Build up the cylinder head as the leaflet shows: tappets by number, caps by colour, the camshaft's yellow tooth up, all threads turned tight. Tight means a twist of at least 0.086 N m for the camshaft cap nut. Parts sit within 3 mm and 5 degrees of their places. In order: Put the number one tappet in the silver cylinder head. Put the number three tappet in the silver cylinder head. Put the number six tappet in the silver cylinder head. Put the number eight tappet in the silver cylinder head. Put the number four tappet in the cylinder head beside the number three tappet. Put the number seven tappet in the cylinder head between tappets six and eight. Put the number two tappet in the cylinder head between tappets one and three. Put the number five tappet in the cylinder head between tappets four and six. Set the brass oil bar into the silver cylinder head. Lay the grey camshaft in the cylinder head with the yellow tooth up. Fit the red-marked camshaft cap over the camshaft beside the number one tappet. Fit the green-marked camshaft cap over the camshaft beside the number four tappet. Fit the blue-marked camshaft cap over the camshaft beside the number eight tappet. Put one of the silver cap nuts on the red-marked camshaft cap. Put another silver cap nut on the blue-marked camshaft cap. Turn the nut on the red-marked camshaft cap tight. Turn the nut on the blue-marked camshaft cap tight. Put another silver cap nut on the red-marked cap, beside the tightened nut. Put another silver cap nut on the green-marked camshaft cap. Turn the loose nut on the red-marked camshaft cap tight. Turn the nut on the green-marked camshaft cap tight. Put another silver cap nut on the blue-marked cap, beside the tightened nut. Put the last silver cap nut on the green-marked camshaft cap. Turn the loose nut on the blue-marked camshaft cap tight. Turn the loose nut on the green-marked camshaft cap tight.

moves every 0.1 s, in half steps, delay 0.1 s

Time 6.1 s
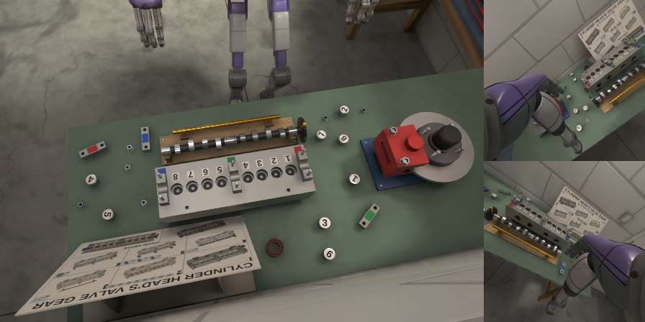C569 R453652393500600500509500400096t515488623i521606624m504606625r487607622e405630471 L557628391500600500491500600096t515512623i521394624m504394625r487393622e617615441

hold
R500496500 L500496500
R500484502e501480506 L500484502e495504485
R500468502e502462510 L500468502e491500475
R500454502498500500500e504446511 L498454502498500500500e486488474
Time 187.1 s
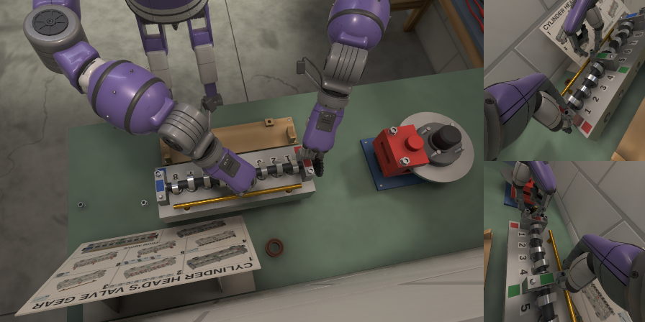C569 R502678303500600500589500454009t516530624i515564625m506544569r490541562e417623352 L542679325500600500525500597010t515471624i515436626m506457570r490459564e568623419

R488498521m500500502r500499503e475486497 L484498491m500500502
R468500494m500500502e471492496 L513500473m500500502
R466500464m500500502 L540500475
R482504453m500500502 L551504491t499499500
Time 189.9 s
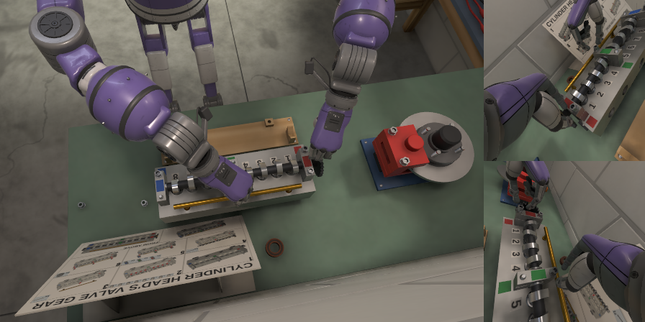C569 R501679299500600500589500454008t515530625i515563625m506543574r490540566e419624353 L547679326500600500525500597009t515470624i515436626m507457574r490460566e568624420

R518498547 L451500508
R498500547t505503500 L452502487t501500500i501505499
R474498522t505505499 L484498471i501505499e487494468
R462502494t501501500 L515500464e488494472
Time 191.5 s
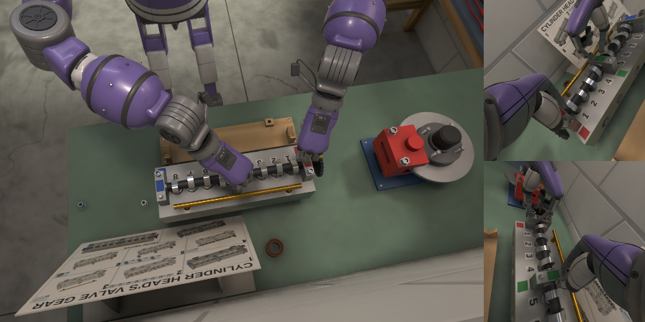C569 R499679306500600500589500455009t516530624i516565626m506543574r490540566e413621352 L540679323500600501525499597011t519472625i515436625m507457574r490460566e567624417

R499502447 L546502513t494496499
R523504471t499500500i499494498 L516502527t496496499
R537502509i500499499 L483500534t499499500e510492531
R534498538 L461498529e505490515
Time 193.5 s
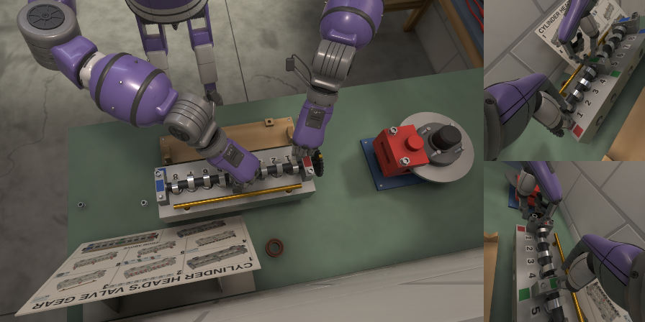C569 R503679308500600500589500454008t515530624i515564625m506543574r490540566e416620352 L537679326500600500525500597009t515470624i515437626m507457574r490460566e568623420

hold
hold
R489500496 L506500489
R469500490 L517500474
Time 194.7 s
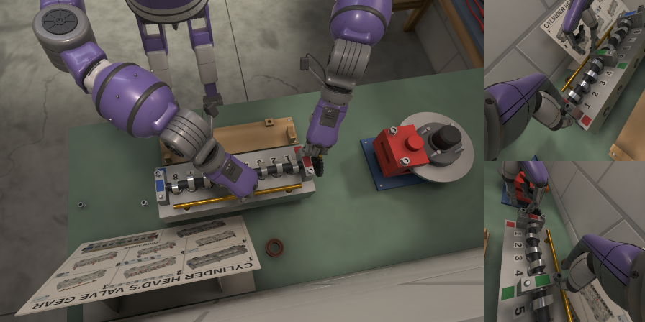C569 R503679301499600500589501454012t511527625i515564626m506543574r490540566e421623353 L544679328501600500524500597011t514470625i514431627m507456574r490460566e569624422

R485502536t505506499 L467502478
R465500509t501503499 L500500463
R463500479t500501500 L530502467
R472500455 L549502482e497496495
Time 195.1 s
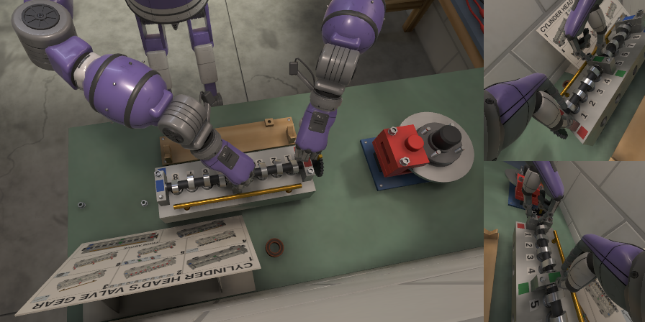C569 R500679307500600500589500454008t516531624i515564626m506543574r490540566e414620352 L539679323500600500525500597010t516471625i515436626m507456574r490460566e568624418

R491502447 L552500504
R509502453 L535500521t494495498
R531504493 L499504533
R540498524 L470500535
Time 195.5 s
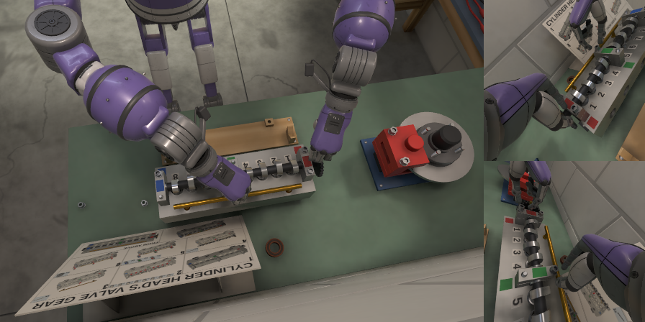C569 R500679298500600500589500454008t515530625i515564626m506543574r490540566e418623353 L547679325500600500525500597008t515470624i515436626m507456574r490460566e568624420

R527500543 L453500520t501501501
R508500549 L448500496
R485500536t506505499e459478490 L467502478i501507498
R465498509t502502499 L499498464
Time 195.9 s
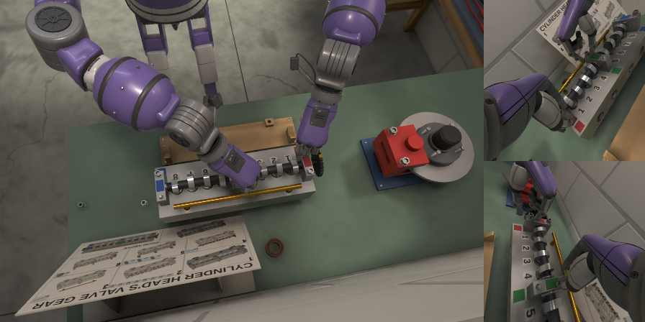C569 R504679307500600500589500454009t515529625i515564626m506543574r490540566e419622353 L538679327500600500525500597010t515471625i515436626m507456574r490460566e569624421

R463500479 L530500467i500500499
R472500455t499499500 L549500482t500499499i500499500
R491502447 L552502504t496497499i500499501
R509504455 L533502522t494494498
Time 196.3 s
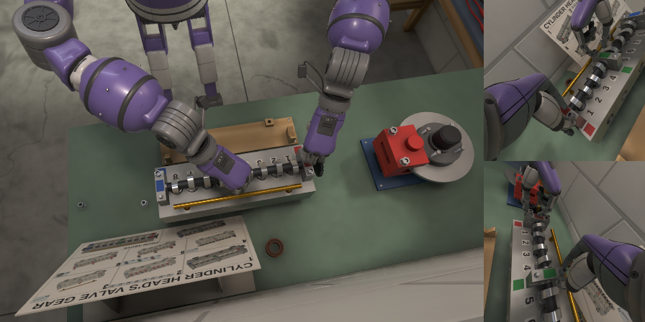C569 R498679302500600500589500455011t515530624i515568627m506543574r490540566e414621352 L545679323500600500525500597011t517473625i515437625m507456574r490460566e567625417

R533504493 L499500533t499498499e513492532
R540498524 L470498535e509490525
R527498543 L455498518
R508500549t503502500 L448502496t500501500
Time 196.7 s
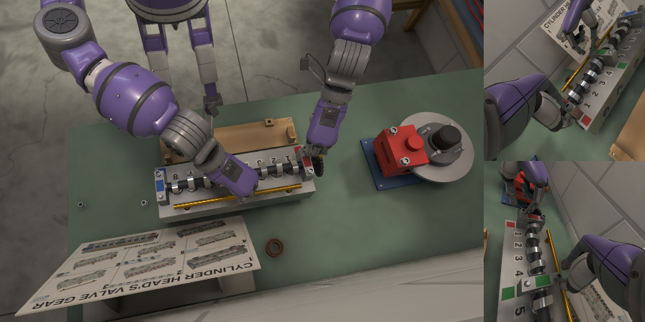C569 R503679301499600500589501454012t511526625i515564626m506543574r490540566e421623353 L544679328501600499525500597011t515469624i514431627m507456574r490460566e569624422

R485500534 L467504478t500501501i501507499
R463500508e455486491 L499500465
R463500477e471496496 L530500467i500501499
R473502457 L549500482i500499500
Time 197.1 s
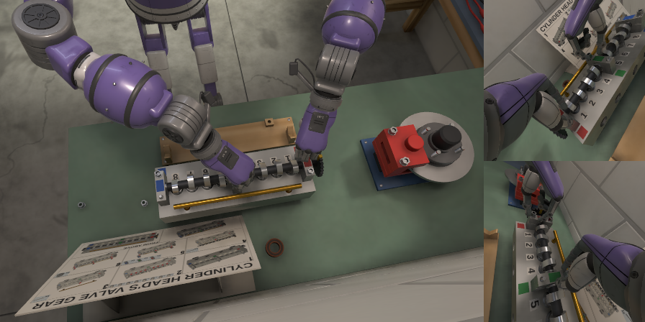C569 R500679307500600500589500454009t515530624i515564626m506543574r490540566e414620352 L539679323500600501525499597010t516471625i515437626m507456574r490460566e567624418

R491502447 L552500504
R509502455 L533502522t495494498
R533502491 L499502533t499498499
R540498526 L469498535
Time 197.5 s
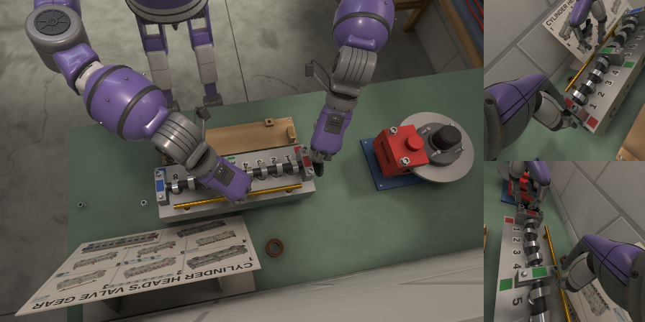C569 R500680298500600500589500454009t515530624i515564626m506543574r490540566e418623353 L547680325500600500525500597009t515470624i515436626m507456574r490460566e568625420

R527498543 L453498518
R508500549 L448500496e494492483
R485500536 L467502478i501507498
R465500507e456486493 L501500465i500503499
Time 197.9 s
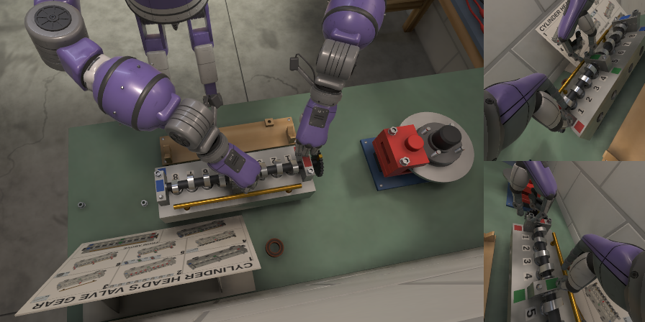C569 R504679307500600500589500454009t515529625i515564626m506543574r490540566e419621353 L538679327500600500525500597009t515470624i515435626m507456574r490460566e569624421

R463500477e473496496 L530500467i500501500
R472502455e498510500 L549500482
R491502449 L552500504
R509502455 L535500519t494495499
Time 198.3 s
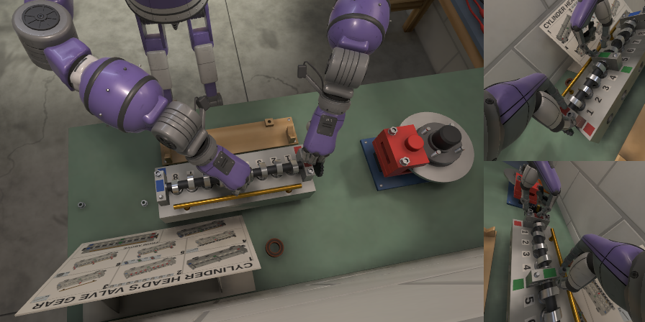C569 R498679302500600500589500455011t515530624i515568626m506543574r490540566e414621352 L545679323500600500525500597011t517473625i515437626m507456574r490460566e567624417

R533502491 L499502533t499498500
R540500524 L470500535
R527498543 L453500520t501500500
R509500551 L448502496
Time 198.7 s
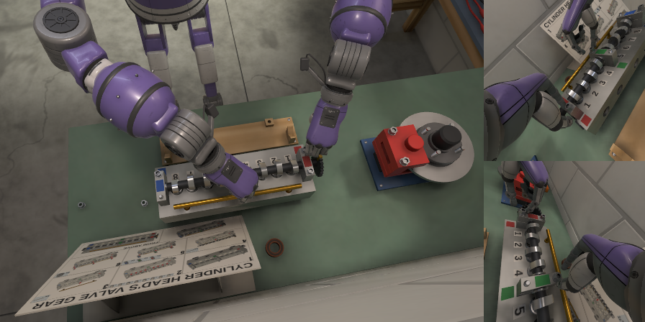C569 R503679301499600500589500454012t510527625i515564626m506543574r490540566e421623353 L544679328501600500524500597011t515469624i514431626m507456574r490460566e569624422

R485500538 L465502479
R465500509e454486493 L499500464
R461500478e474498493 L530500467
R472502455e496510501 L549500482
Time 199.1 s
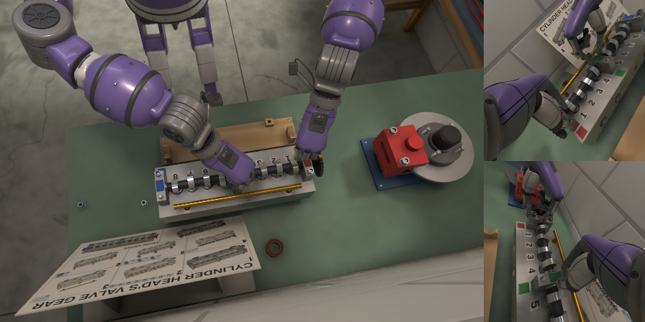C569 R500679307500600499589500454009t515530624i515564626m506543574r490540566e414620352 L539680323500600501525499597009t516471624i515436626m507456574r490460566e567624418

R491502447 L552500504t496498500
R509502453 L537500521t493495499
R533502491 L499502533t498498500
R538500527 L469500535
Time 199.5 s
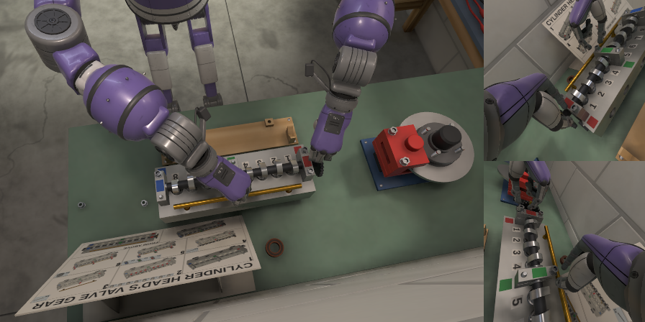C569 R500680298500600500589500454009t515530624i515564626m506543574r490540566e418623353 L547680325500600500525500597009t514470624i515437626m507456574r490460566e568625420

R527498543 L453500518t501500500
R508500549 L448500496e494494483
R485500536 L467502478e490494469
R463500508 L500498463
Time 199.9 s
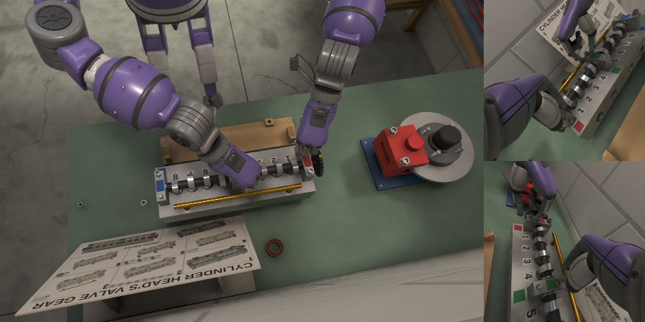C569 R504680307500600500589500454009t515529625i515564626m506543574r490540566e419621353 L538680327500600500525500597009t515470624i515436626m507456574r490460566e569624421

R463500477 L530500467
R474500454 L549500482
R491502447 L552502504
R506502450 L535502521t493494499
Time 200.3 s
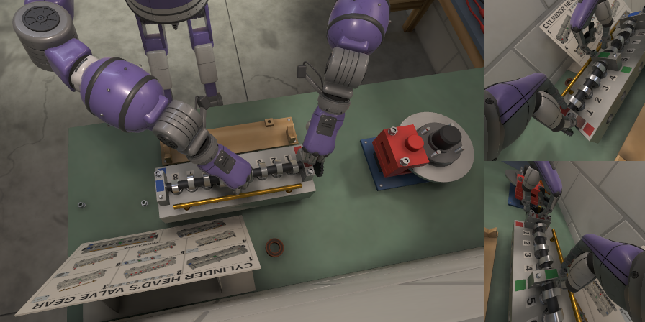C569 R499679303500600500589500455011t515530624i516568627m506543574r490540566e414622352 L545679323500600500525500597012t518473625i515437626m507456574r490460566e567624417

R531504492e545502511 L496502531t499498500
R540498524 L469500535
R529496543 L455500520
R508500549 L451502498t500501500
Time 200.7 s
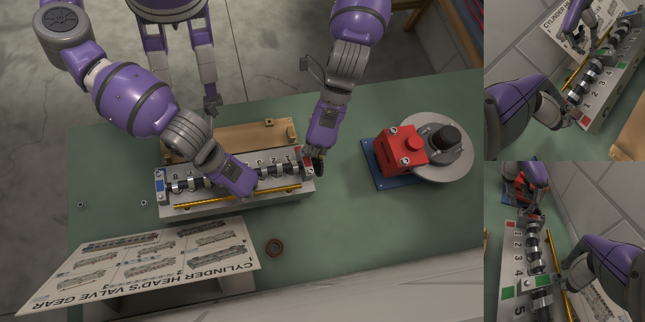C569 R503679301499600500589500454013t512526625i515564626m506543574r490540566e421622353 L543679328501600500525500597011t515470625i514431627m507456574r490460566e569624422

R491500526t504506499 L474502485
R477500488t501502500 L515498483
R482502473 L530500488
R492502483 L520500496
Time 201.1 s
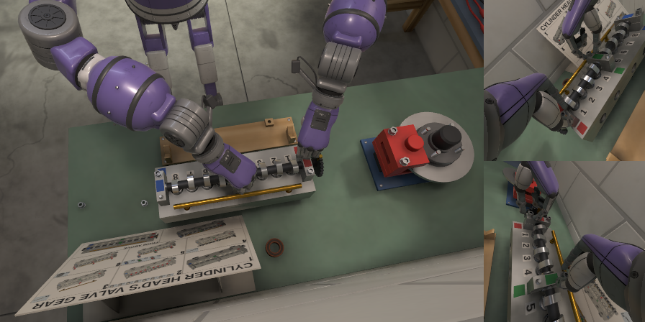C569 R501679304500600500589500454008t515530624i515564626m506543574r490540566e417621352 L541680325500600500525500597009t515470625i515436626m507456574r490460566e568624420

L506500499
Rt500499500
hold
hold
hold
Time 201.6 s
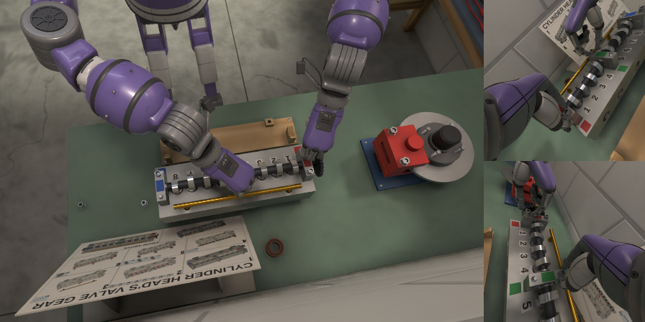C569 R501680303500600500589500454009t515530625i515564626m506543574r490540566e417622352 L542680325500600500525500597009t515470625i515437626m507456574r490460566e568625420

hold
R502498500
hold
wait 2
R498500500500516500500 L500500500500488500500
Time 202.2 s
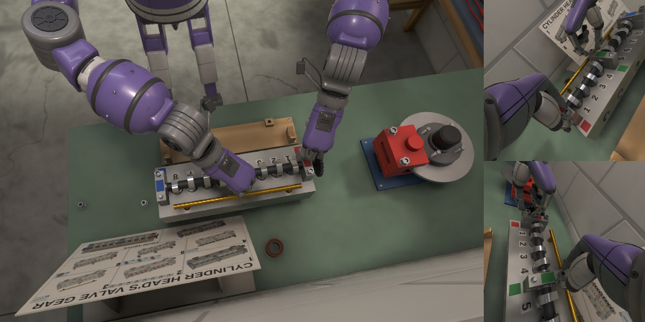C569 R501679303500600500589500454009t515530625i515564626m506543574r490540566e417621352 L542680325500600500525500597009t515470625i515437626m507456574r490460566e568625420

R498500500500532500500 L500500500500476500500e500490502
R500500500500540500500 L500500500500468500500
R502500502500542500500e511464506 L500500500498468500500
R502502502500542500500 L502502500500468500500
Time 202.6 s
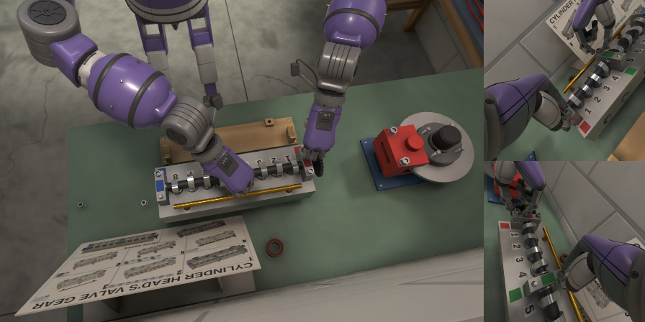C569 R501679303500600500579500439009t515530625i515564626m506543574r490540566e417618352 L542680325500600500511500599009t515470625i515437626m507456574r490460566e568623420

R500500500500542500500 L502500500500468500500
R500500500500540500500 L500500500500468500500
R500500500500540500500 L500500500500470500500
R500500500500540500500 L500500500500480500500
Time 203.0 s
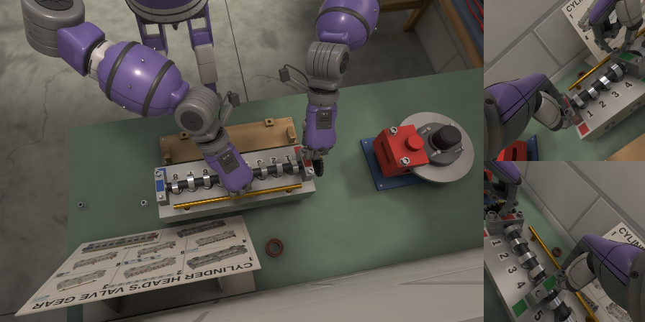C569 R501680303500600500558500419009t515530625i515564626m506543574r490540566e421612354 L543680325500600500488500599009t515470625i515437626m507456574r490460566e568623419

R500500500500538500500
R500500500500526500500 L500500500
hold
hold
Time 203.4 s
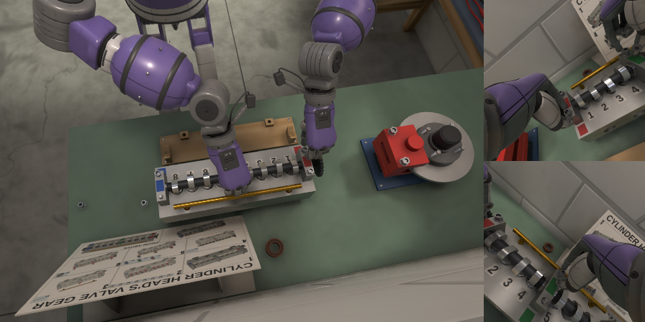C569 R501680303500600500536500407009t515530625i515564626m506543574r490540566e425611355 L543680325500600500479500598009t515470625i515437626m507456574r490460566e568624418

Rt500503500i500496500 Lt500496500i500503500
Rt500506500i501494500 Lt500494500i500505500
Ri501494500 Lt500494500i500506500
Rt500505500i500499500 Lt500499500i501506500
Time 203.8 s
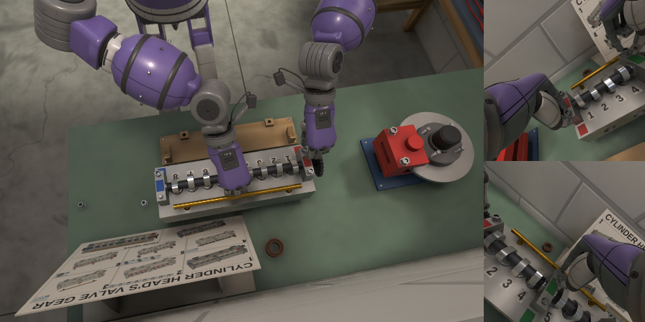C569 R501680303500600500535500406005t515532625i515561626m506543574r490540566e425611355 L543680325500600500480500598005t515468625i515439626m507456574r490460566e568624418

Rt500505500
Rt501516494i503481493m500500499r500500499 Lt502481493i503516493m500500499r500500499
Rt504531485i507466483m500500497r500500497 Lt504465484i506531483m500500497r500500497
Rt506541475i510456472 Lt506455474i509540473
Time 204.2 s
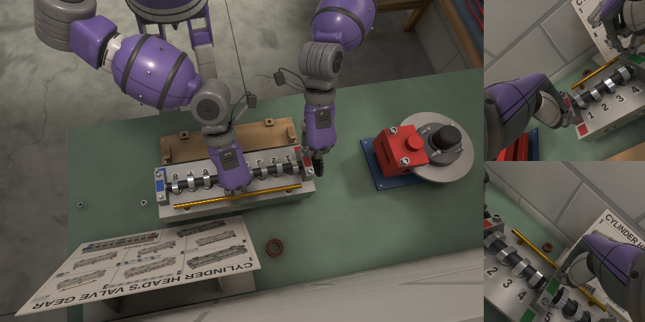C569 R501680303500600500536500407000t515536625i516560626m506543574r490540566e425611355 L543680325500600500480500598002t515467625i516443626m507456574r490460566e568624418

Rm500500497r500500497 L500500500500502500500m500500497r500500497
R500500500500510500500i510457472m500500497r500500497e504506501 L500500500500510500500m500500497r500500497
R500500500500520500500m500500497e508516500 L500500500500520500500m500500497
R500500500500524500500m500500497r500500497e510524500 L500500500500524500500m500500497r500500497
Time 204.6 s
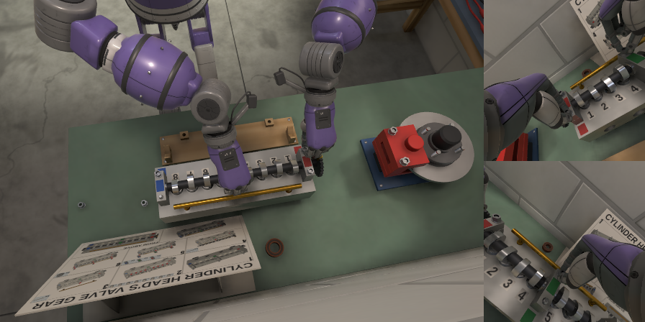C569 R501680303500600500533500406000t514538624i516559626m507544570r490540562e425611355 L543680325500600500482500598000t516464624i516443625m507456570r490460562e568624419

R500500498500526500500 L500500498500526500500
R500500498500526500500t509539476m500500497r500501497e517520505 L500500498500526500500t504458476i509540473m500500497r500499497
R500500498500526500500e517524505 L498500498500526500500
R498500498500524500500t511540476m500500497e517526503 L498500498500526500500m500500497r500499498
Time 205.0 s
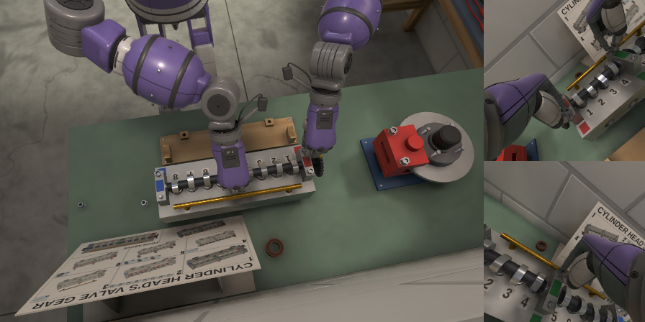C569 R501680303500600500516500401000t511538623i516559626m507544567r490540558e428616356 L543680325500600500500500600000t518464624i516443625m507456567r490459559e568624420

R498500498500526500500r500501499 L498500498500526500500
R498500498500526502500e522526510 L498500498500526502500
R498498498500526502500t513540476m500501499r500501499 L496500499500526502500t498459476i509541473m500499498r500499499
R496500499500524500500e522524510 L496500499500526500500
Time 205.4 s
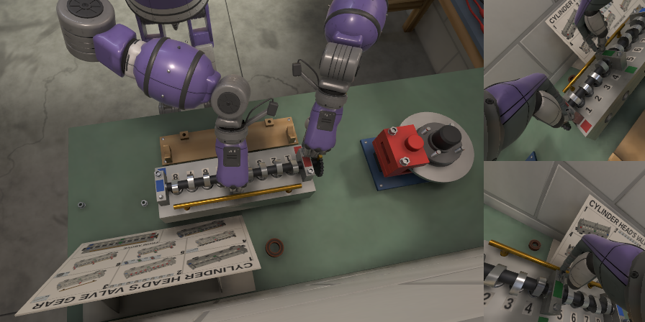C569 R502680303500600500498500400000t509538623i517558626m507544564r490542557e432620357 L543680325500600500517500598000t522463624i516443625m507456564r490458557e568624420

R496500501500522500500 L496500499500526500500
Rt516540476r500501500 L494500499500526500500
L487502507502524502500t509475484i509536475r500499500
R494498501t518541475i508460474 Lt511480487i507532477
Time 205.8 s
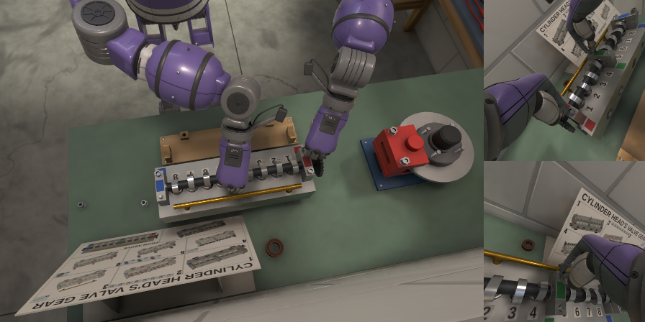C569 R502680303500600500484500401000t508538623i517557625m507545563r490543556e436624359 L544680323500600499535501594000t508444616i517451623m507455562r490457556e568625419

hold
Lt511479487
Rt519541475i509460474 L486500513504502499500i507532477
Li507533477
L486500513502502502500t511480487i507532477
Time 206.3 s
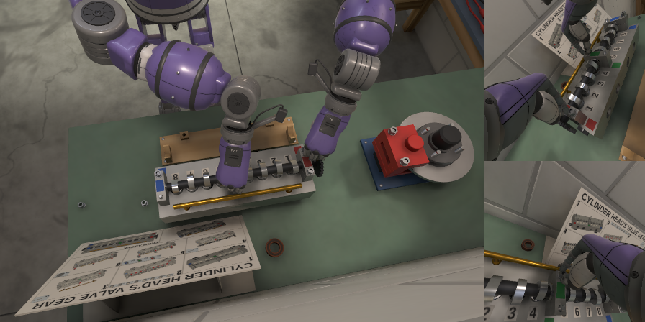C569 R502680303500600500484500401000t508538623i517557625m507545563r490543556e436624359 L544680323500600499540501592000t508444616i517451623m507454562r490457556e568625418

Rt519542474i509460475 Lt509486491i506526484m500500498r500499498
R496498501500502500500 Lt508493496i505520491m500499498
Lt507500500i504512496m500499498r499499498
R496498501500500500500t519542474 Lt506507502i503505499m500499498r499499498
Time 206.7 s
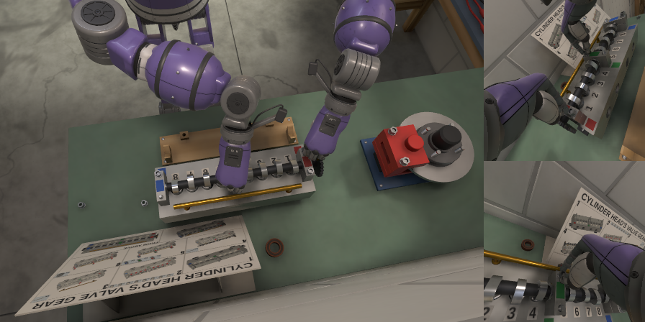C569 R502680303500600500483500401000t510537623i517557625m507545563r490543556e436624359 L544680323500600499540501591000t508445616i517450624m507453561r490456555e568625418

Lt504514505i499500501m500501499
Lt501512504i492502499m500502502r500501502
R498500500 Lt503495498i499520490m500502505r501502504
R502500500 L502500500500500500500t507480489i505535477
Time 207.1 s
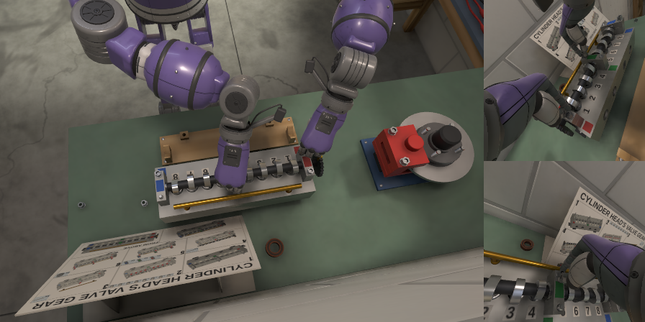C569 R501680303500600500484500401000t514537624i516558626m507545563r490543556e436624359 L542679324500600499541501591000t511449617i520445627m507454560r489456554e568625418

Lt510474484i510540470m500500502r500500501
Lt511475485i510537473m500500499
Li508529478r500499499
Lt511478487i507528478
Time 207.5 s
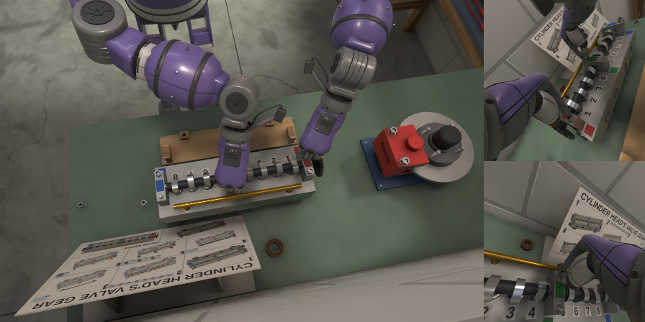C569 R501680303500600500484500401000t514537624i516558625m507545563r490543556e436624359 L541678323499600498542502591000t509445616i518456622m507454564r490457557e567625418

Rt515539478i508462478
Rt508519493i503481493 L508496511t506518509i499489504m500501501
R500500500500498500500t500499500i500501500 L508484511t505517509i498487504m500502510r500503510
R502500502500496500500e493510497 L506480507t505523507i499483503
R502500502500496500500t500499500i499502500e494514499 Lt506525504i499480502r500502507
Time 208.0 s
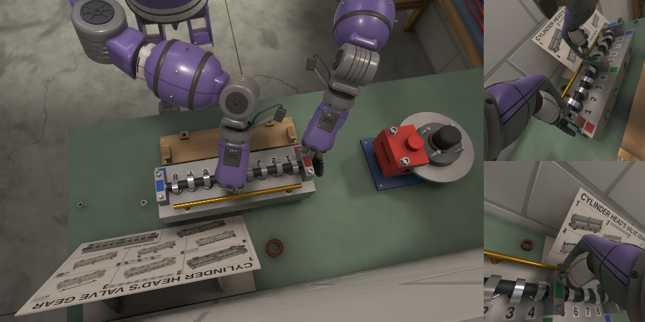C569 R501679303500600500485500401002t513535624i517559626m507545563r490543556e436624359 L542676324500600498541502591000t508453621i518450624m507456570r490459562e568625419

R500500500500496500500t501499500i500501500e493512497 Li499486501r500500502
R500496500500496500500t501497499i500503499e494506499 L500498500
R500496502500496500500t501494499i499505499m500500502r500498504 Li499498500
R502490502t501495500i499504500m500499507r500499505
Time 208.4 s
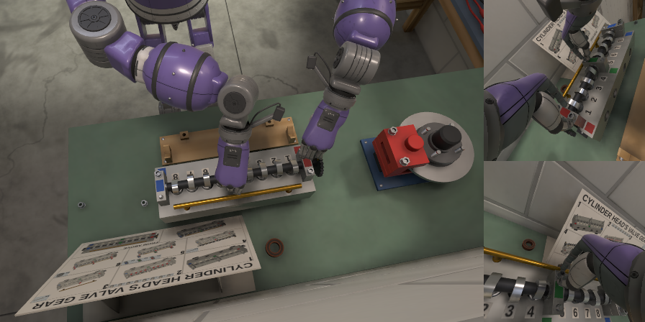C569 R501679303500600500487500401006t514533624i516562625m507545563r490543556e435626359 L542675324500600499541501591016t514475624i516432626m507456574r490460566e568624419

R500494500t501498501i499500500m500499505r500499505 Lt501499500i499500500
Rm500498505r500499505
Rm500499504r500499505
Rr500499504
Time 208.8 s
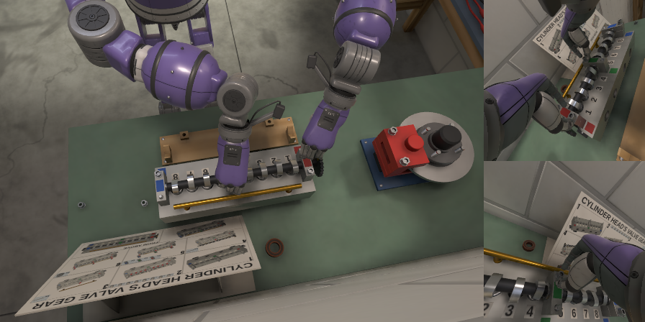C569 R501678303500600500488500401009t515529625i515564625m507543570r490541563e434626358 L542675324500600499541501591016t515474624i515432626m507456574r490460566e568624419

hold
Rm499501502
hold
R498500500 L498500500
hold
Rm500500501
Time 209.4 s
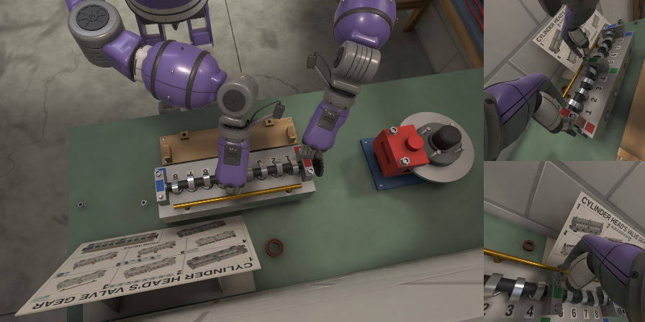C569 R501678303500600500488500401009t515530625i515564625m506543573r490540566e434626358 L542675324500600499541501591015t515474624i515432626m507456574r490460566e568624419

hold
hold
R500484500
R500468500500496500500
R500472502500484500500
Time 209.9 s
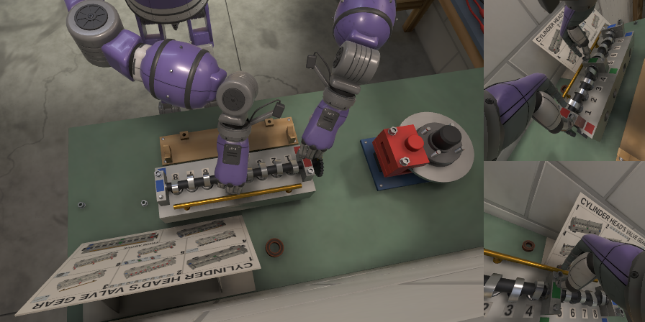C569 R501676303500600500488500401009t515530625i515564625m506543574r490540566e434625358 L542675324500600499541501591015t515474624i515432626m507456574r490460566e568624419

R500490500500472500500
R500500500500464500500
R498500498500462500500
R500500500500462500500
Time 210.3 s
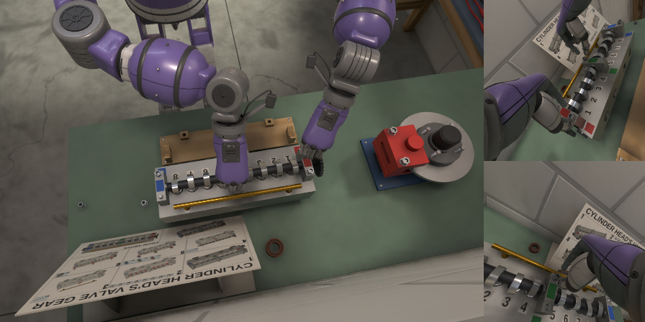C569 R501674303500600500509500400009t515530625i515564625m506543574r490540566e429624356 L542675324500600499541501591015t515474624i515432626m507456574r490460566e568624419

R500500500500462500500
R500500500502462500500
R500500500502462500500
R500500500500464500500e474500493
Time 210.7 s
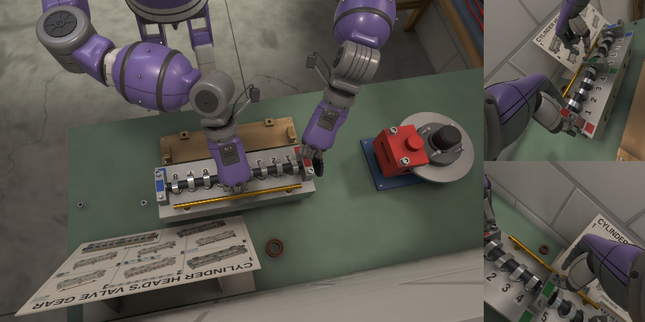C569 R501674303500600500535500406009t515530625i515564625m506543574r490540566e422625354 L542675324500600499541501591015t515474624i515432626m507456574r490460566e568624419

R500500500500462498500
R500500498500462498500 L500498500
R500500500500464500500
R500500500500464500500
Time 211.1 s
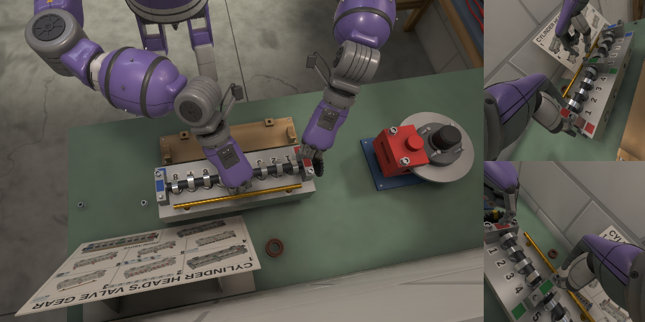C569 R501674303500600500559500419009t515530625i515564625m506543574r490540566e417626352 L542675324500600499541501591015t515474624i515432626m507456574r490460566e568624419

R500500500500462500500
R500500500500462500500
R500500500500462500500
R500500500502462500500
